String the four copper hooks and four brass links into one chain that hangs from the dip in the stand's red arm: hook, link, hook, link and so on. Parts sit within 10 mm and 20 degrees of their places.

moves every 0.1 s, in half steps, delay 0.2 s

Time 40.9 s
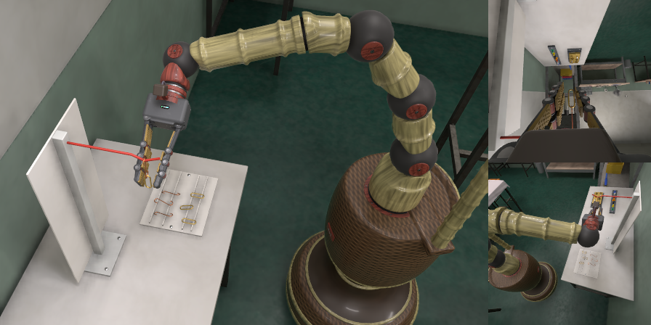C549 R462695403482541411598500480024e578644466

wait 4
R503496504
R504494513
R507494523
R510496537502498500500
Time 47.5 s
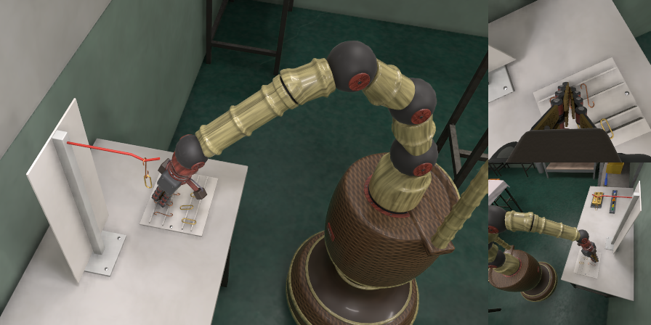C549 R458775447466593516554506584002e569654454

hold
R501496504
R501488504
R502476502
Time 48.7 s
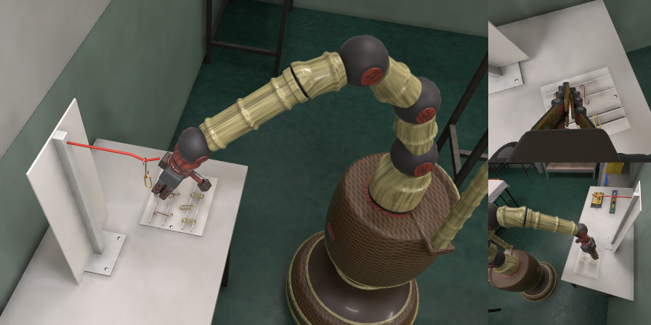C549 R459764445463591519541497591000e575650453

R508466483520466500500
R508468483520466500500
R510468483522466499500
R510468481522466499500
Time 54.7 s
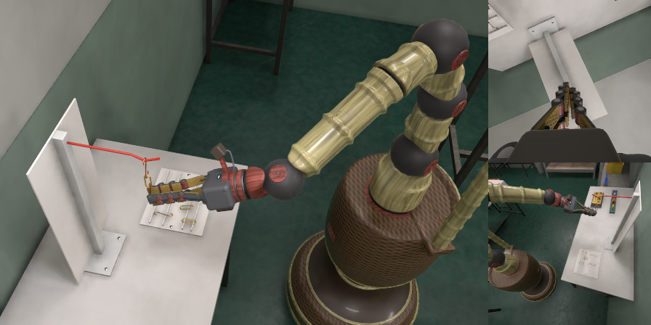C549 R466704397408538509477464410000e608634447

R504502502
hold
R501500504
R502502502
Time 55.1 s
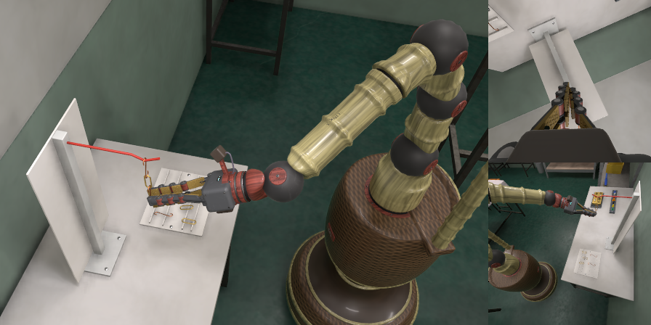C549 R466705397408538509477464410000e607635447

R502496502
hold
hold
hold
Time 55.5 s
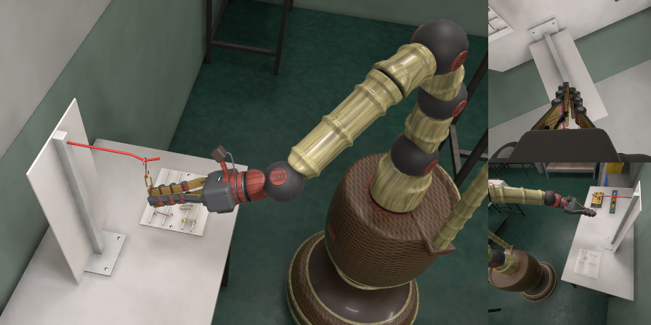C549 R466706397408538509477464410000e607635447

hold
hold
R502496502500500500510
R502496502500500500504
hold
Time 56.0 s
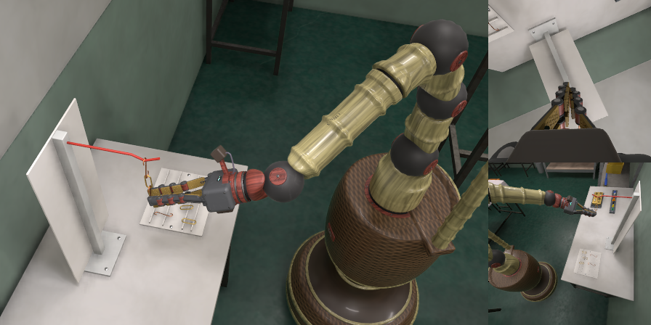C549 R466706397408538509477464410000e607635447

hold
hold
hold
hold
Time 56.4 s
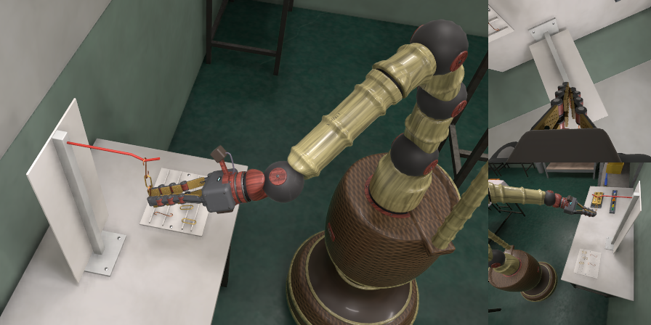C549 R466706397408538509477464410006e607635447

hold
R504496502
R512496501
R524494501498502500500
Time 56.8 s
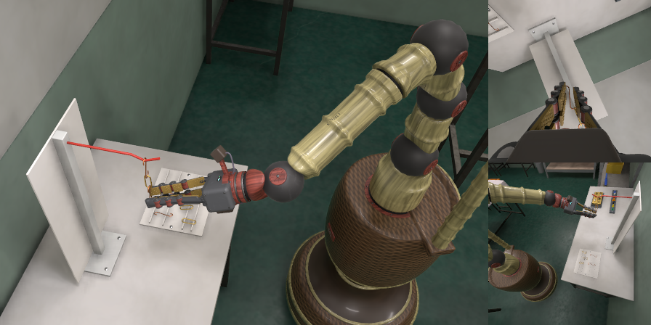C549 R466705397408538509477464410016e607635447

R536492502
R542496505494506501511
R534506516486512500500
R521516525480520502500
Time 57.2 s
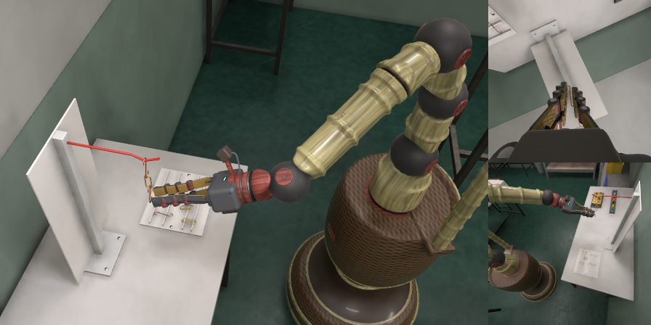C549 R470705397408538509476463410010e610634448

R508524531474526501500
R506530533472528501500
R506528535470530500500
R506528537470530500500
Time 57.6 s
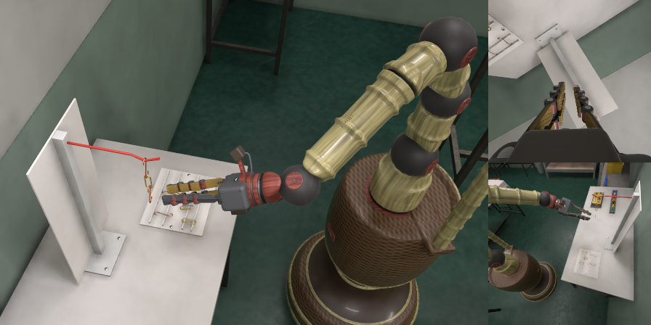C549 R475708401409539515466452419021e612634448

R506528537470530500500
R506528537470530500500
R506528537469530502500
R506528537469530502500
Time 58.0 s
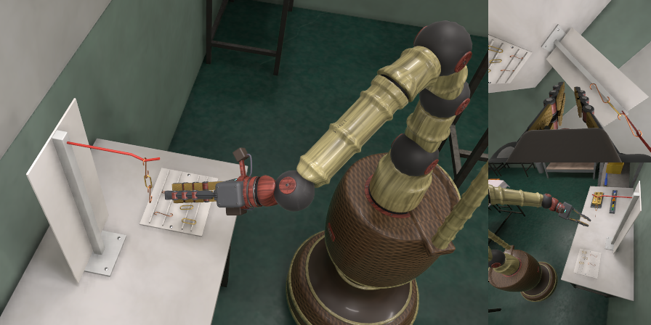C549 R475715407413543525451437439021e609635447

R506530537470528500500
R506528535470528500500
R506528535470530500500
R506528535470530500500
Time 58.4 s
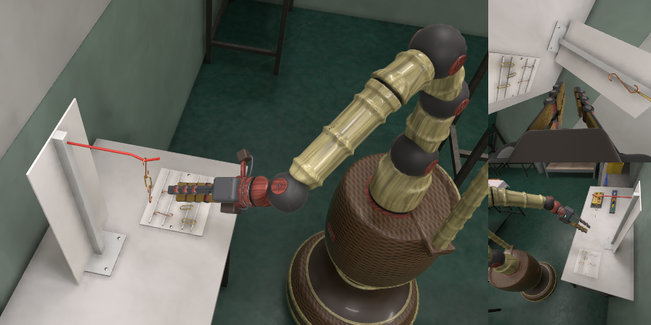C549 R476721414419548533442426465021e607637446

R506528537470530500500
R506528537469530502500
R506528535469530502500
R506530535470528500500
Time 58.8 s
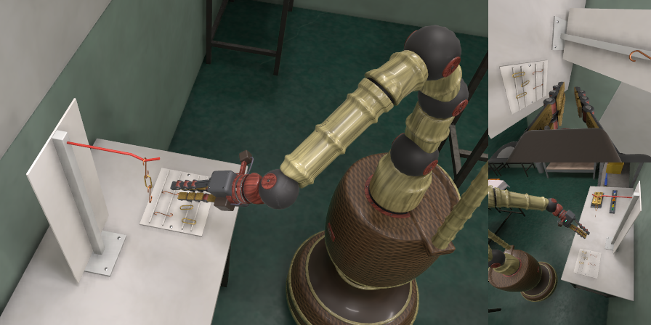C549 R477728421426555538438421494021e605638446

R506530535470528500500
R506528535470530500500
R506528535470530500500
R506528535470530500500
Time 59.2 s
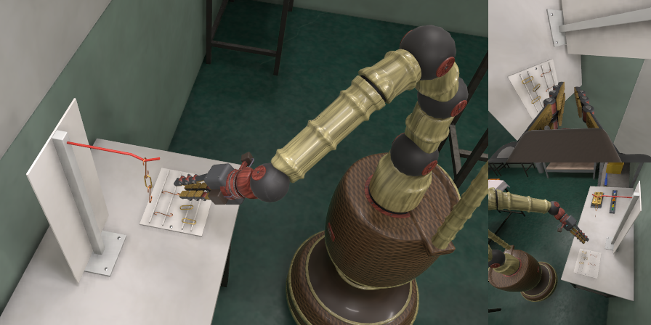C549 R478734428433563540441423523021e603638447

R508530537469528502500
R508528535469528502500
R508528535470528500500
R506528535470530500500
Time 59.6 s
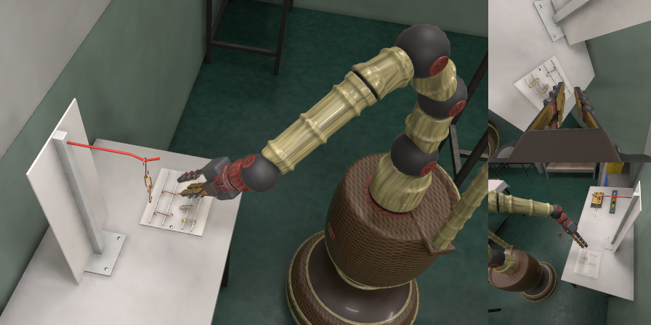C549 R479741434441571539450430550021e601639449

R506530535470530500500
R506530535470530500500
R506528533470528500500
R506528533469528502500
